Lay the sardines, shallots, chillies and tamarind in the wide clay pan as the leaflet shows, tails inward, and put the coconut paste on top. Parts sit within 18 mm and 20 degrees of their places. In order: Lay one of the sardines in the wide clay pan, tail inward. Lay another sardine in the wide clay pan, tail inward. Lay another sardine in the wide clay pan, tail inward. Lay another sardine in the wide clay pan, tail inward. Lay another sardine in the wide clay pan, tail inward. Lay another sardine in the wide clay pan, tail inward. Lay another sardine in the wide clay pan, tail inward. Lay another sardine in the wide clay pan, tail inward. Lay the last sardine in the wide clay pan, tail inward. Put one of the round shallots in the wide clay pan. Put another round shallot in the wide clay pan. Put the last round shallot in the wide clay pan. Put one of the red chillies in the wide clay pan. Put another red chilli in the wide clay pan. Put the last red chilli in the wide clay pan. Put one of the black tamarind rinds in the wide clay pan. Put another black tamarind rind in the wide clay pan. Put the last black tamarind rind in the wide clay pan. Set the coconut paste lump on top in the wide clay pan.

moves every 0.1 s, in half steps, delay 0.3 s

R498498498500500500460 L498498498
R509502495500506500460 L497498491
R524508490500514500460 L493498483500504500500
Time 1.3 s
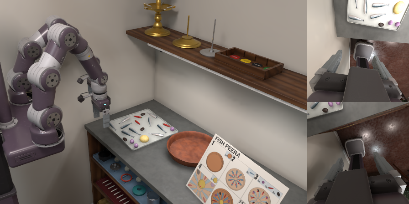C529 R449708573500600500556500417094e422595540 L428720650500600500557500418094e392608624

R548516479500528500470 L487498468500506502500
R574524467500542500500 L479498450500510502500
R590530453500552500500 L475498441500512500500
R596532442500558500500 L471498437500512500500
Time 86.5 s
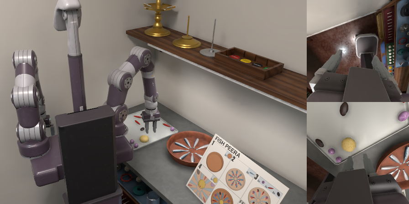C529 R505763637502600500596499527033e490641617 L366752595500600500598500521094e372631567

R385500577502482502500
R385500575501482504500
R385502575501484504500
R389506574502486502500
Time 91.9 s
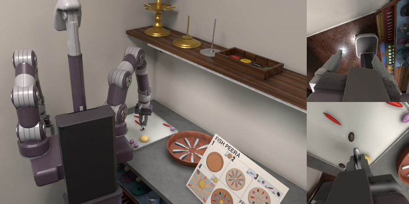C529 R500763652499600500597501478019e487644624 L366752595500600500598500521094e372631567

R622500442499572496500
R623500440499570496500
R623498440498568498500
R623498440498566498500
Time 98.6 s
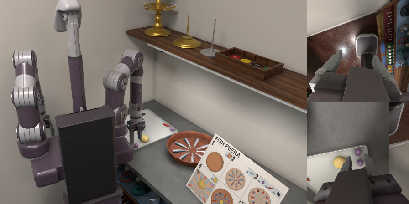C529 R487771623500600500418500443040e483644615 L366752594500600500598500521094e372631567

hold
R498510500
R498520500
R498528502500502500500e512526528
R498530502e513528530
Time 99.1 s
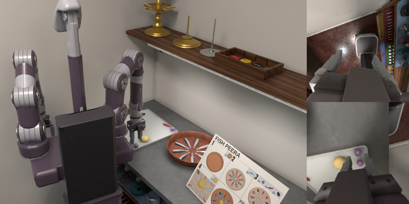C529 R487770623500600500418500443040e483644615 L366752594500600500598500521094e372631567

R498528500e512528524
R498522498e509522518
R500512498
R500506500
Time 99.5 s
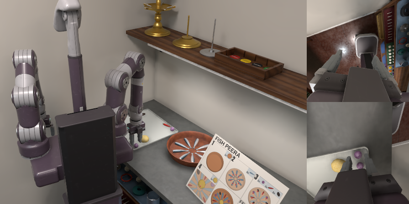C529 R487776623500600500417500444040e485649620 L366752595500600500598500521094e372630567

hold
hold
R498498498500500500484
hold
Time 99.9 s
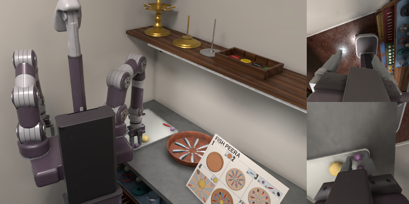C529 R487780623500600500417500444040e487653623 L366752594500600500598500521094e372630567

hold
R500498498
hold
hold
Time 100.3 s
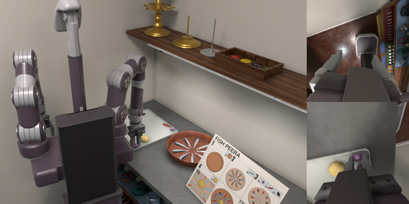C529 R487780623500600500417500444026e487653623 L366752595500600500598500521094e372630567

hold
R500480498
R505460497500496500500
R526438490502482500500e505440456 Le500500498
R550428479500464500500e509436429
R576440469500444500500e521454420
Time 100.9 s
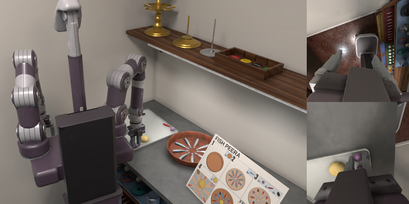C529 R487778623500600500417500444026e486651622 L366752595500600500598500521094e372630567

R591464464500428500500e533478430
R595482462500422500500
R593494464498420500500
R590500466498418500500
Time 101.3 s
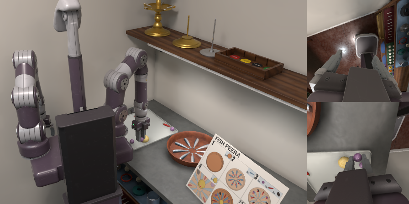C529 R496766620500600500433500426026e488640609 L366752594500600500598500521094e372631567

R591500464500418500500
R593502462500420498500
R597504461500424498500
R589508463498438498500
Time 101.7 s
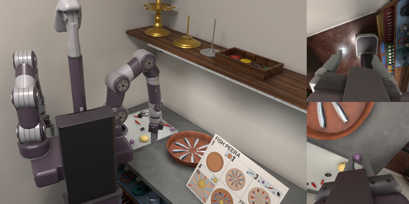C529 R516764613499600501483500401026e498640601 L366752594500600500598500521094e372631566

R578512470498454498500
R554516478498472498500
R532518487498486498500
R511512494
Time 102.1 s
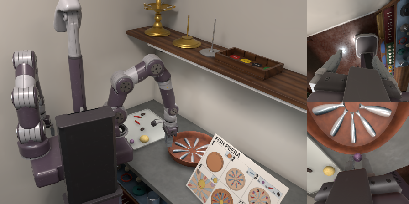C529 R535765605499600501534501406026e508644595 L366752594500600500598500521094e372631566

R503504496500498498500
hold
hold
R498498500
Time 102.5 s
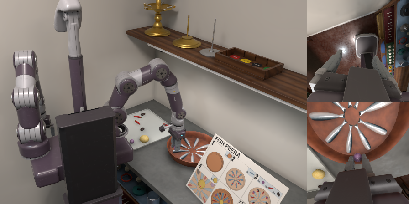C529 R543768602499600500546500411026e514648593 L366752594500600500598500521094e372631566

hold
hold
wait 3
R498498500
hold
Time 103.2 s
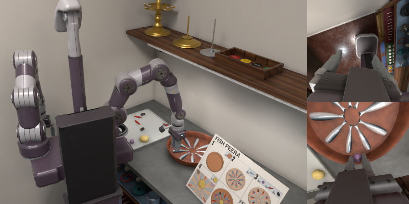C529 R543768602500600500547500411026e514648593 L366752594500600500598500521094e372631566

hold
R498510500
R498522500
R498532498
R498534498
R498530498
R498524500
R498516500
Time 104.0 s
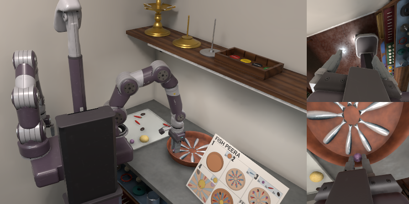C529 R543772602500600500547500411026e516651594 L366752594500600500598500521094e372631566

R498508500500500500504
hold
hold
hold
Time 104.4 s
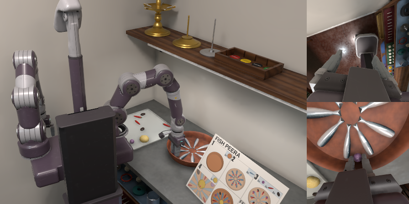C529 R543778602500600500547500411026e519655595 L366752594500600500598500521094e372631566

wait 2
R498480500
R494460501
R476438510500496500500
R452428523500492500511
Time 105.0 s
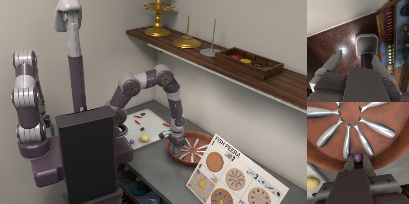C529 R543778602500600500546500411030e519656595 L366752594500600500598500521094e372631566

R421444538498486500500
R397470551500482500500
R386490557500478500500
R384496557500476502500
